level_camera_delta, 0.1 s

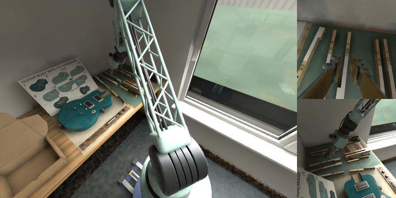R -365 655 1015, -47 81 36, 62 0 79, 24. Base. Camera 1577, 0 72 70, 100 0 0

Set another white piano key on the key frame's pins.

R501502501501500501500 B500500500
